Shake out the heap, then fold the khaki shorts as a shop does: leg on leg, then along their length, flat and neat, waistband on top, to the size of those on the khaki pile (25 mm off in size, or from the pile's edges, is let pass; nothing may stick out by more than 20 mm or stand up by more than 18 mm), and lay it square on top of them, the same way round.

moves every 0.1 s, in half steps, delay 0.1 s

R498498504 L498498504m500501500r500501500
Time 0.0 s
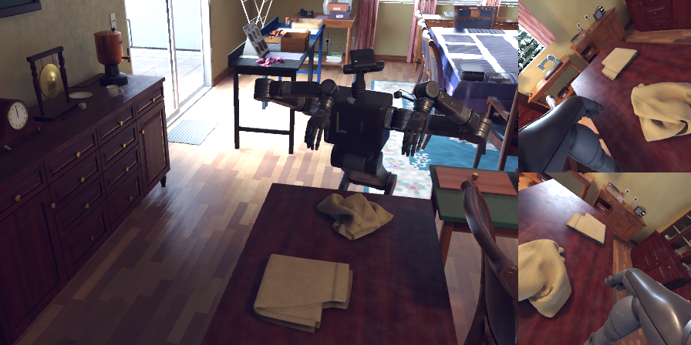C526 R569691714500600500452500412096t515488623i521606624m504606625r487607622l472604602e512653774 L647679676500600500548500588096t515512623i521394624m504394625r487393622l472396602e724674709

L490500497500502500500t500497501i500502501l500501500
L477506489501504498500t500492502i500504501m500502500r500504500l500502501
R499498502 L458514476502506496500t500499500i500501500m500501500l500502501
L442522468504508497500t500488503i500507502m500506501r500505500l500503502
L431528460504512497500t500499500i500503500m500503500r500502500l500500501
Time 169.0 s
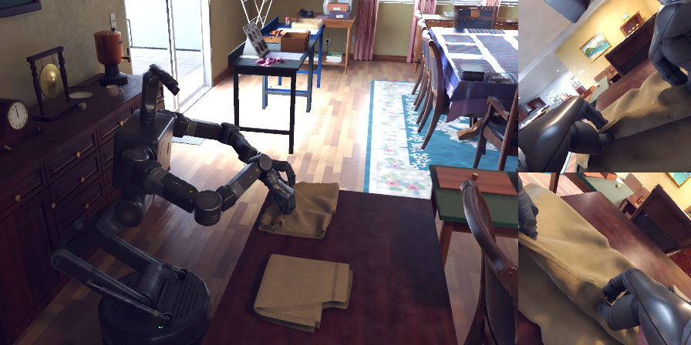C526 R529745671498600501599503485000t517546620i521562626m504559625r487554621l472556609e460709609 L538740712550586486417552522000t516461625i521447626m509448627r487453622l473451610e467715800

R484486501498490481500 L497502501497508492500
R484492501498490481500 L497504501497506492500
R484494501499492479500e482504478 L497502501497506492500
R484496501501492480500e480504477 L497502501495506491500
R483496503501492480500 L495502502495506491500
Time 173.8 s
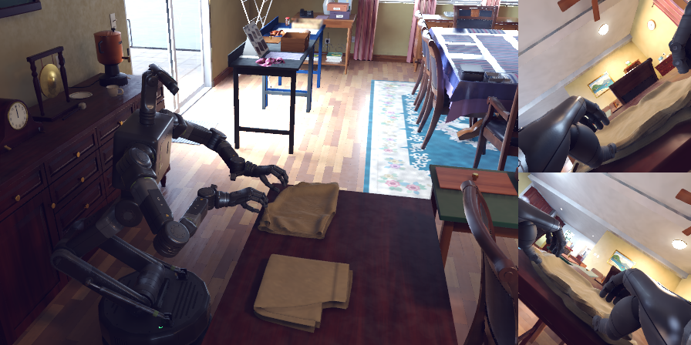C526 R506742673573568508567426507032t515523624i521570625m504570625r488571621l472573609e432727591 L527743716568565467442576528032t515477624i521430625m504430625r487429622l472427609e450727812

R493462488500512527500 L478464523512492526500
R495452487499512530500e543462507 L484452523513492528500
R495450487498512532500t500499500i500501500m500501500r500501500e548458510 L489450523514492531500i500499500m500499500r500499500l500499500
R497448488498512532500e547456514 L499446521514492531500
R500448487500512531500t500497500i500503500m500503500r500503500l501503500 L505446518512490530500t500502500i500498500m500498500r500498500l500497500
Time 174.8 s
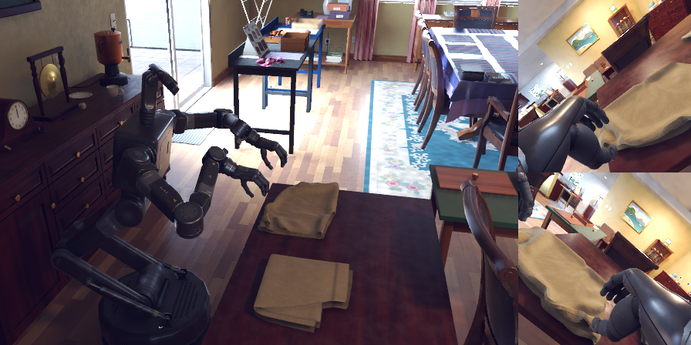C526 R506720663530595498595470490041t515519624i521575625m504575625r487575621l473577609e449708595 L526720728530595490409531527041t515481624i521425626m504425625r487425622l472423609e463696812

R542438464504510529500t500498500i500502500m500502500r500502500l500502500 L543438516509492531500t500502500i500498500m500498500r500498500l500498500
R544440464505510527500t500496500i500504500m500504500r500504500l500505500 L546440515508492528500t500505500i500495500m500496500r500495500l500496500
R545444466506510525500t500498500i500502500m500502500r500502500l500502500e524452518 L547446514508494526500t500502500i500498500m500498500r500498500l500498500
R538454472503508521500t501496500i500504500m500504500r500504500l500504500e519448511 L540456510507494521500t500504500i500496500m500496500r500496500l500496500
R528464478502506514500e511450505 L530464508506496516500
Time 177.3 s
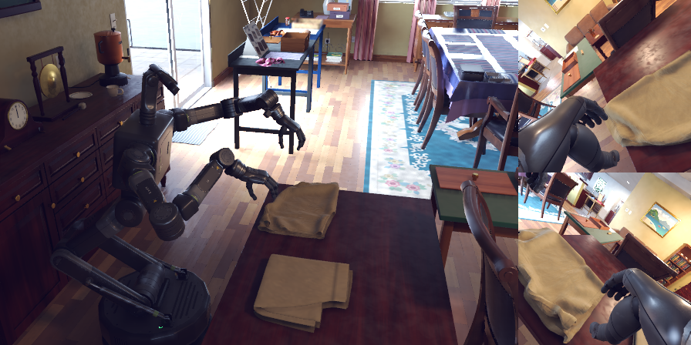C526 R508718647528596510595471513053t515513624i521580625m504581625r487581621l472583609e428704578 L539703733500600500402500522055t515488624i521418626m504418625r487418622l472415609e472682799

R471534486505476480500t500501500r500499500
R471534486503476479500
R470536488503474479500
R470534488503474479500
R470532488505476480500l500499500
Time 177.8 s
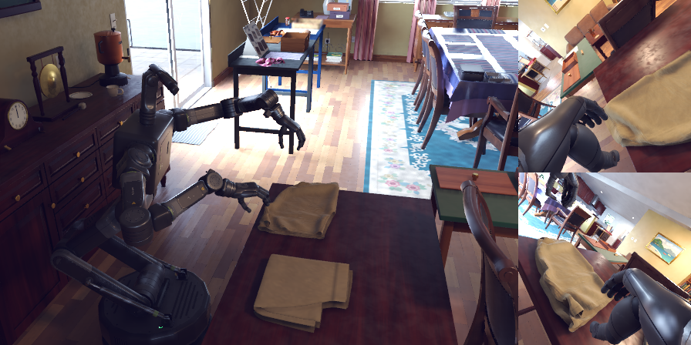C526 R502727644541589520583455532052t515514624i521580625m504580625r487581621l472583609e406701571 L539703733500600500402500522055t515488624i521418626m504418625r487418622l472415609e472682799

R472532489504478482500i500499500m500499500
R476528491503478484500
R479524492502482486500
R485516495503486488500
R490508497
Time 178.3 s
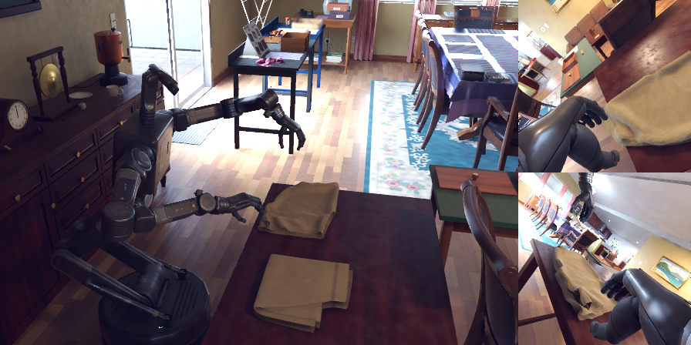C526 R496734642548582530570443543051t515514624i521579625m504579625r487581621l472582609e396696569 L539703733500600500402500522055t515488624i521418626m504418625r487418622l472415609e473682799

hold
hold
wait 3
R498498504
hold
hold
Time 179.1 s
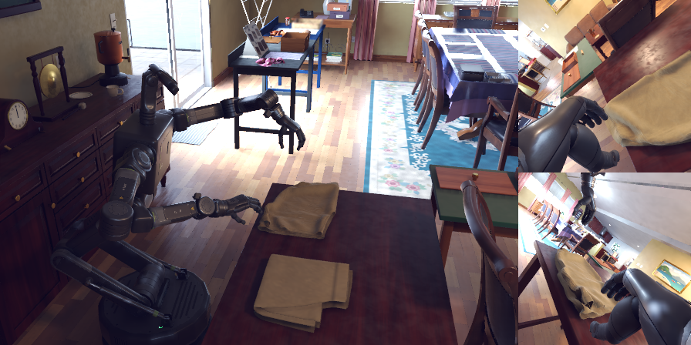C526 R496734642549582531569442544051t515514624i521579625m504579625r487581621l472582609e396695569 L539703733500600500402500522055t515488624i521418626m504418625r487418622l472415609e473682799

R498498504498500499500
hold
hold
R505496507499502502500t500502500i500499500m500499500r500498500l500499500
R513496515497502505500t500509499i500496499m500497499r500495500l500496500
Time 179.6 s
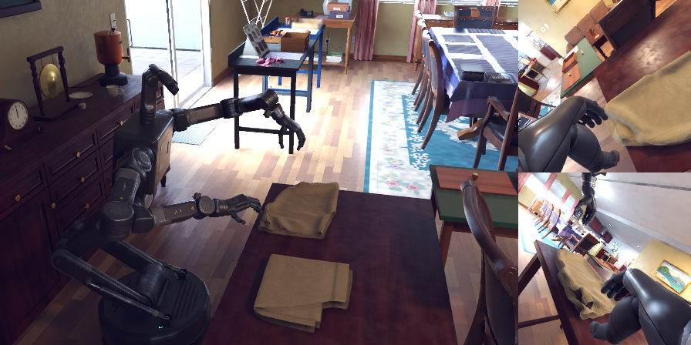C526 R497734642549582530569443544050t515514624i521579625m504579625r487580621l472581609e396696569 L539703733500600500402500522055t515488624i521418626m504418625r487418622l472415609e473682799

R524496525496504509500t500504500i500496500m500496500
R530496530495504511500t500508500i500496500m500497500r500494500l500494500
R535496534494506513500t500500501i500499500r500498500l500499500
R537496533491506514500t499503500i500496500m500495500r500495500l500496500
R538496536491506514500t499503500i500496500r500495500l500496500e576528526
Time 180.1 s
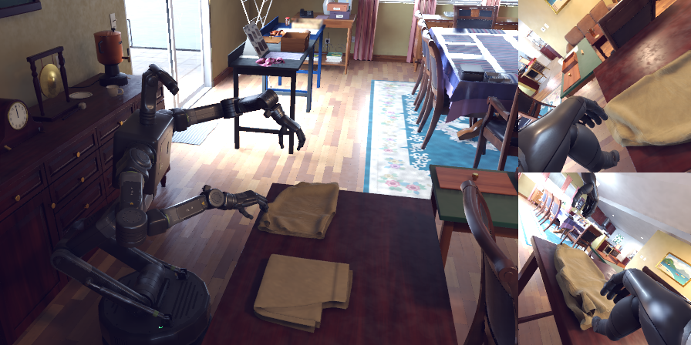C526 R504734649541588524576452544038t515521625i521574625m504574625r487573621l472576610e410705572 L539703733500600500402500522055t515488624i521418626m504418625r487418622l472415609e473682799

R538496536491506514500t500504500i500494500m500495500r500495500
R539494534491508514500t500504500m500495500r500495500l500495500
R538496532491508514500t500504500i500496500m500495500r500495500l500495500
R536496531493506514500t500504500i500496500m500495500r500495500l500495500
R536498531493506514500t500504500i500496500m500495500r500495500l500494500
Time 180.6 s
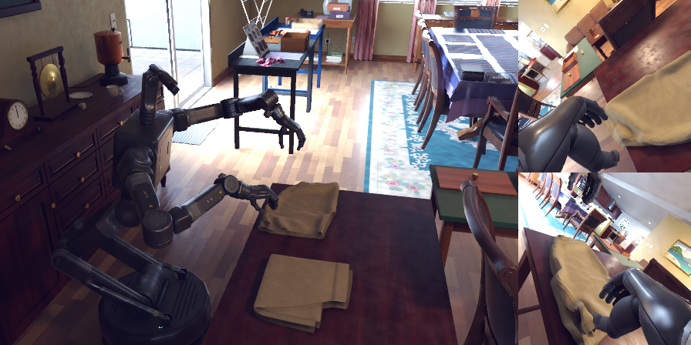C526 R514734657531594516584466542024t515527624i521567625m504566625r487565621l472568610e428710580 L539703733500600500402500522055t515488624i521418626m504418625r487418622l472415609e473682799

R538502532494506513500t500504500i500496500m500495500r500496500
R540510533494506513500t500504500i500496500m500495500r500496500l500495500
R543518532495506511500t500504500i500496500m500496500
R542524529493506510500t500505500i500496500m500496500r500497500l501496500
R533530523495508511500t500505500i500496500
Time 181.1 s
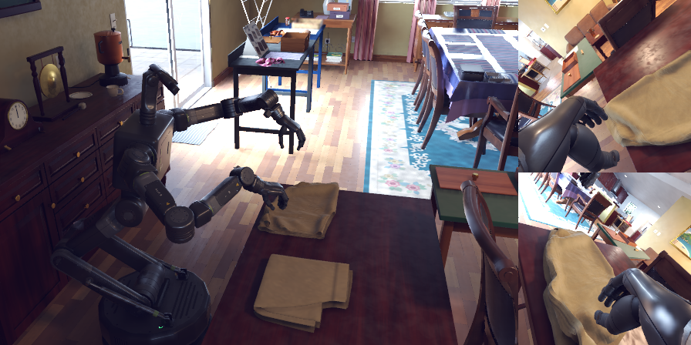C526 R524738665520597509589478539012t515533624i521560625m504559625r487559622l472561610e443712591 L539703733500600500402500522055t515488624i521418626m504418625r487418622l472415609e473682799

R522532515496506509500t500504499i500499500
R503538504497504505500t501513496i500494498m500496499
R487544496t500502500i500499500m500499500
R474530490t500507498i500496499m500498499
R466512488t499494502i500501501m500502500
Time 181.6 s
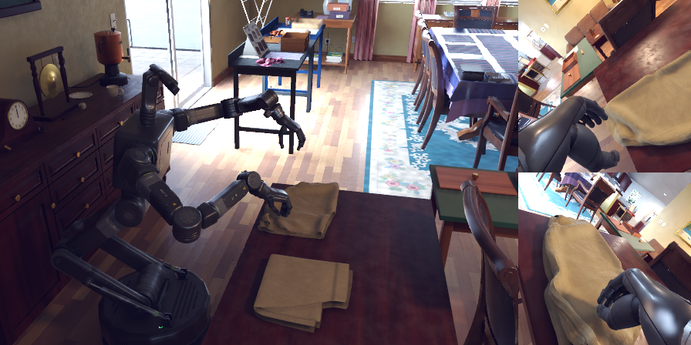C526 R524748665516599507591483537000t516542623i521556625m504556625r487558622l473559610e444716593 L539703733500600500402500522055t515488624i521418626m504418625r487418622l472415609e472682799

R458500486
R451500483e468492469
R447498481
R450498480
R449498482
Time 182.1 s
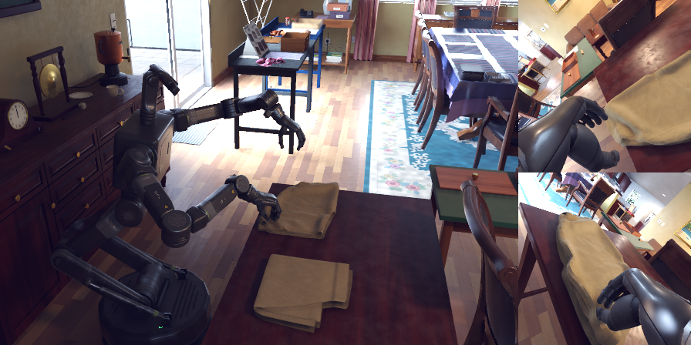C526 R513748661516598507591482537005t515537624i521557625m504557625r487558622l473559610e435714586 L539703733500600500402500522055t515488624i521418626m504418625r487418622l472415609e473682799

R450500485
R450500485
R451498483
R454498480500500500500
R459494478501500498500
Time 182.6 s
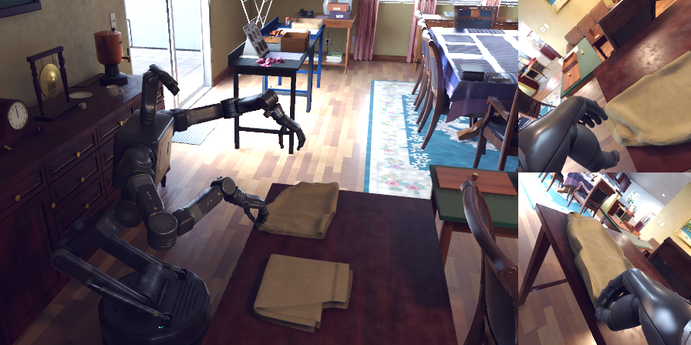C526 R501748656516598507591482537005t515537624i521557625m504557625r487558622l473559610e425712579 L539703733500600500402500522055t515488624i521418626m504418625r487418622l472415609e473682799

R463484476502500496500
R465472476503500495500
R469462476502500492500
R476458480502500492500
R485456484503502495500
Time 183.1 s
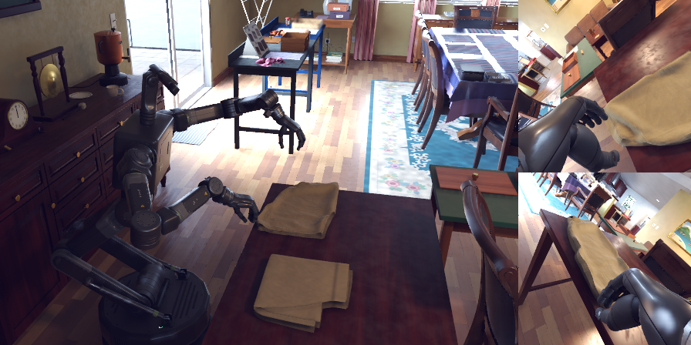C526 R493742650522597508590477536005t515537624i521557625m504557625r487558622l473559610e414706573 L539703733500600500402500522055t515488624i521418626m504418625r487418622l472415609e473682799

R493456488501504498500
R499454488500506500500
R503452490500506500500
R507452490500506500500
R509454491500506500500
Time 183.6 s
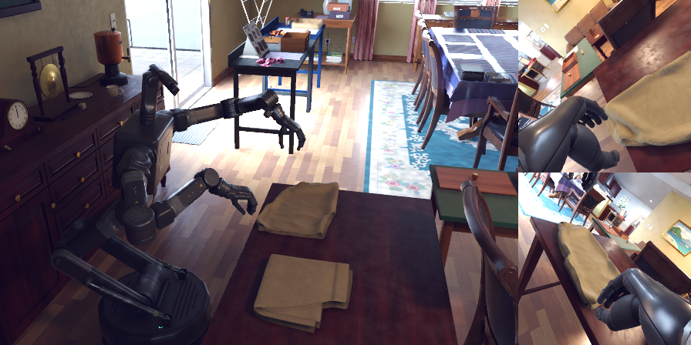C526 R493731647523597508591475532005t515537624i521557625m504557625r487558622l473559610e413702572 L539703733500600500402500522055t515488624i521418626m504418625r487418622l472415609e473682799

R509462491e512484503
R507470495500502500500
R504482497
hold
hold
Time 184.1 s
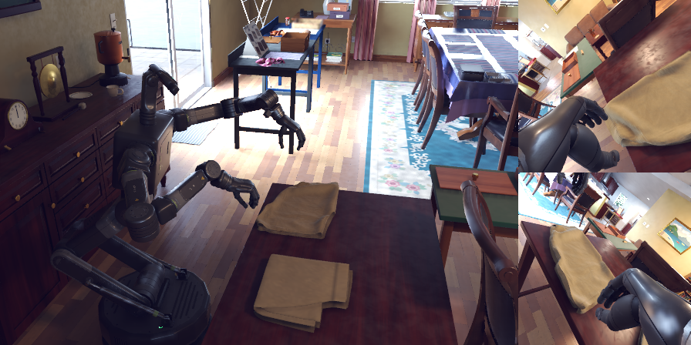C526 R495724645523597508592476530005t515537624i521557625m504557625r487558622l473559610e415699572 L539703733500600500402500522055t515488624i521418626m504418625r487418622l472415609e473682799

hold
R500496509503504499500t500498500i500502500m500502500r500502500l500503500 L487502498497498496500
R504494520505506498500t500497500i500503500 L475508497492498494500t500501500
R505492531511508496500t500494500i500506500m500506500r500506500l500506500 L461514493487498489500
R508490539513510495500t500497500i500502500m500502500r500502500l500502500 L452520490484498488500t500501500i500499500m500499500r500499500l500499500
R508488544515512496500t500493500i500506500m500506500r500506500l500506500 L443522486482496487500
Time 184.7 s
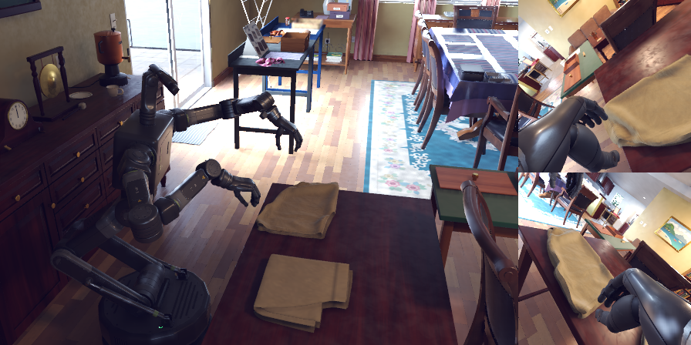C526 R496723650525596512593473524014t515533624i521561625m504561625r487562621l473564610e419702574 L534705731505600494402507520056t515489624i521418626m504418625r487417622l472415609e469686805

R511488547516514494500t500497500i500502500m500502500r500502500l500502500 L436526485480496486500t500501500
R510488549518514495500t501493500i500507500m500507500r500507500l500507500 L436524485479496483500
R510490549518514495500t501498500i500502500m500502500r500502500l500502500 L436526485479498483500t500501500i500499500m500499500r500499500l500499500e469530536
R510488549516514494500t500493500i500507500m500507500r500507500l500507500 L437526483481498484500e472528531
R510488549516514494500t500498500i500502500m500502500r500502500l500502500 L439528484480496486500t500501500e474532525
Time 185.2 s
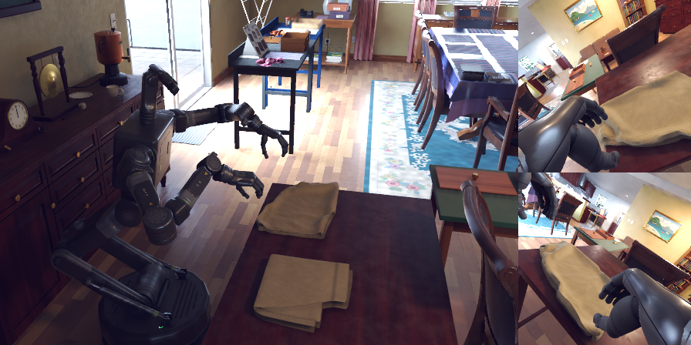C526 R499721662531593522594467509026t515526624i521567625m504567625r487568622l473570610e430708581 L519712726520595478404523515058t515490624i521417626m503417625r487416622l472414609e462695814

R509490546516514494500t500493500i500507500m500507500r500507500l500507500 L442526483480496486500e477534520
R507492541515512496500t500498500i500502500m500502500r500502500l500502500 L447524486482498487500
R507490532512510497500t500493500i500507500m500507500r500507500l500507499 L455518487486498489500
R504492524508508497500t500489500i500510500m500510500r500510500l500508500 L466512492490498493500
R503496512505504498500t500489500i500511500m500511500r500510500l500511500 L480506495
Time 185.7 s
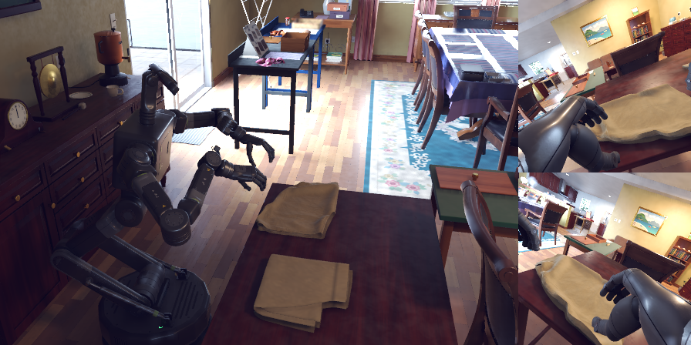C526 R502718672536588530593463494042t515519624i521575625m504576625r487576622l473578609e439714589 L507718722531588464407536507059t515490624i521416626m503416625r487416622l472413609e457702818

R500498504l500507500 L492500498498500499500
R498498499r500503500
hold
hold
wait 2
R499498497
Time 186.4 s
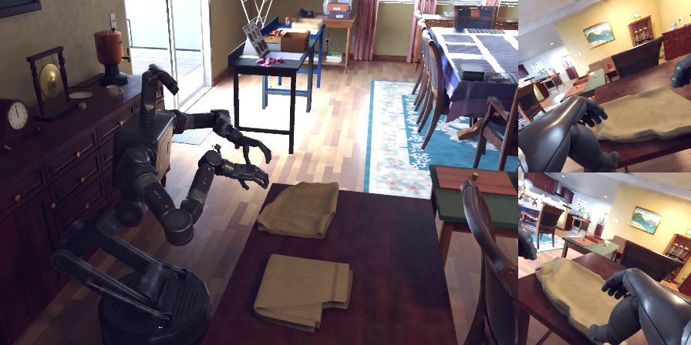C526 R502718674537587531593463493060t515509624i521584625m504585625r487585622l472587609e439714589 L506718722532587463407537507059t515490624i521416626m503416625r487416622l472413609e457703818

hold
hold
hold
B500501499
B500506496
B499512492
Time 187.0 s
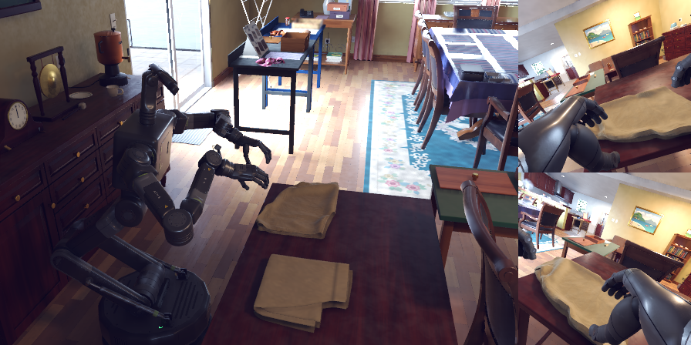C526 R502718673537587531593463493060t515509624i521584625m504585625r487585622l472587609e439714589 L506718721532587463407537507059t515490624i521416626m503416625r487416622l472413609e457703819

R498498504 B499519487
B499525483
B499532478
B499538474
B498543470
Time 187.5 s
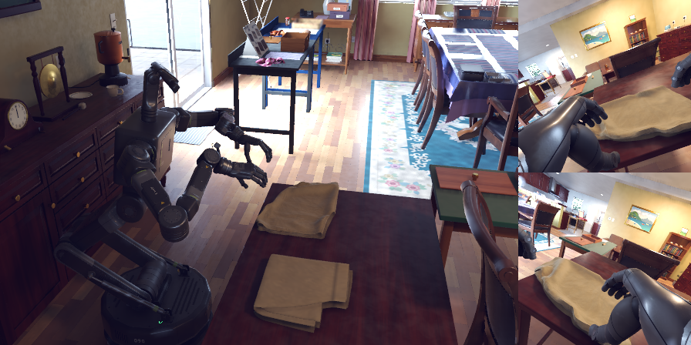C526 R501719678539587529592463487060t515509624i521584625m504585625r487585622l472587609e431714600 L507718726530587462408537512059t515490624i521416626m503416625r487416622l472413609e465703827

B498549467
B498554463
B499559460
B499562457
B499566455
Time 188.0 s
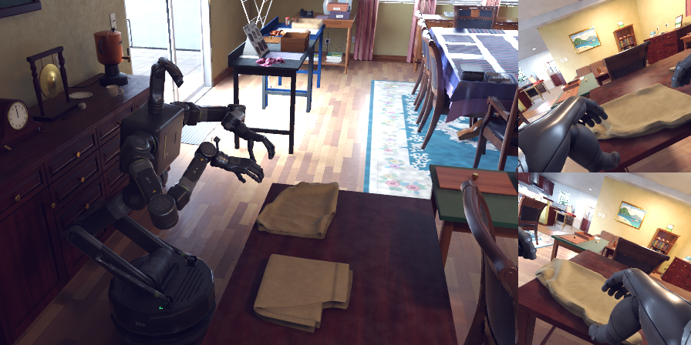C526 R498718690543587524590463476060t515509624i521584625m504585625r487585622l472587609e419714622 L510718737525587458410537524059t515490624i521416626m503416625r487416622l472413609e483703843

B499569453
B499571452
B499575449
B499576448
B500577447
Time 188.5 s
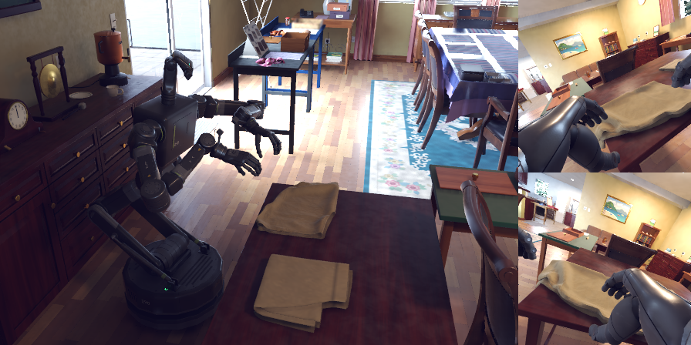C526 R497718705546587517585463462060t515509624i521584625m504585625r487585622l472587609e409714647 L516718749518587455415537537059t515490624i521416626m503416625r487416622l472413609e503703856

B500576447
B499575448
B499575448
B499574449
B499572451
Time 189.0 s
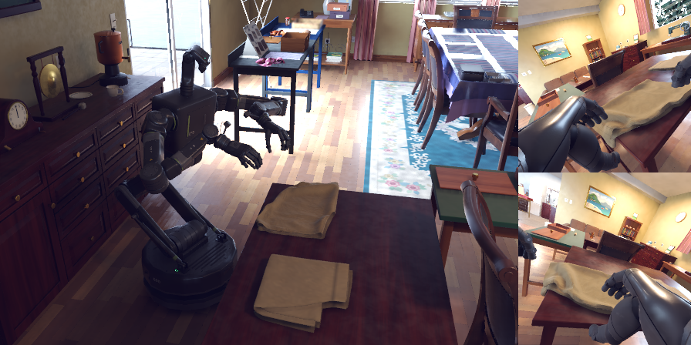C526 R499718724548587507575463445060t515509624i521584625m504585625r487585622l472587609e401714689 L527718763508587452425537554059t515490624i521416626m503416625r487416622l472413609e540703872

B499569453
B499566455
B499563457
B499558460
L496498498 B499555462
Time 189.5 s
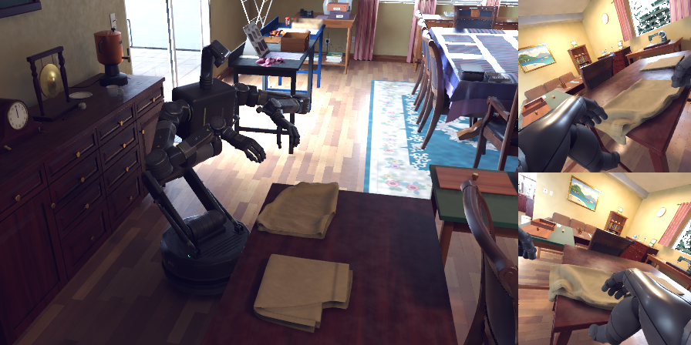C526 R504718738549587500566463435060t515509624i521584625m504585625r487585622l472587609e401714713 L538718772501587451433537565059t515490624i521416626m503416625r487416622l472413609e562703877

B498549466
B498544470
B499539474
B499533478
B499526482
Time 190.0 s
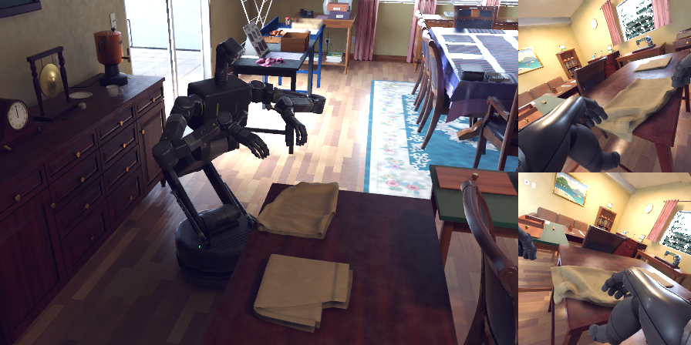C526 R509718748548587494558463427060t515509624i521584625m504585625r487585622l472587609e404714739 L547718779495587451442537573059t515490624i521416626m503416625r487416622l472413609e586703879

B499519486
B499513491
B500506496
B500504497
B501508494
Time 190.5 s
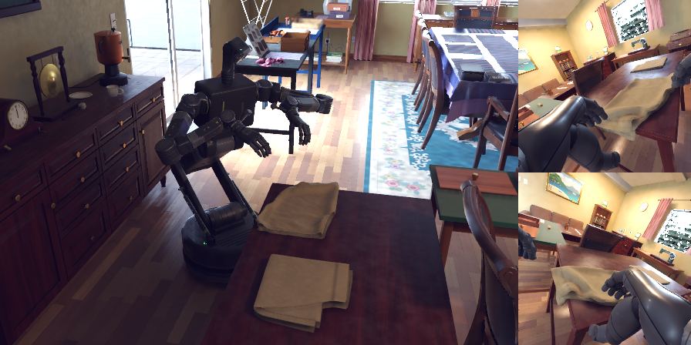C526 R510718751548587492555463425060t515509624i521584625m504585625r487585622l472587609e405714744 L549718780493587452445537575059t515490624i521416626m503416625r487416622l472413609e591703879

B502515488
B503523481
B504531475
B505539470
B507545465
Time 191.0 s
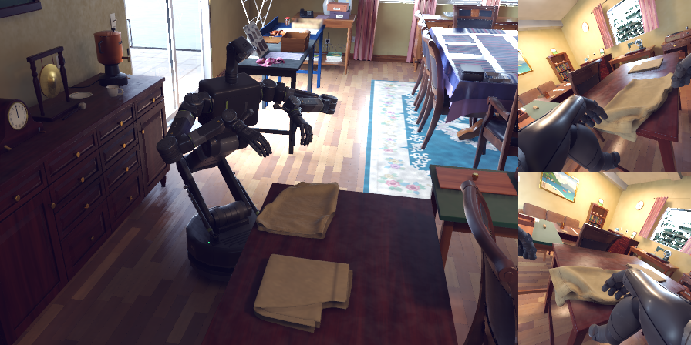C526 R512719752548587490551463422060t515509624i521584625m504585625r487585622l472587609e407714751 L552718779491587452449537577059t515490624i521416626m503416625r487416622l472413609e599703877

B508550460
B509555455
B510560451
B510564448
B511568445
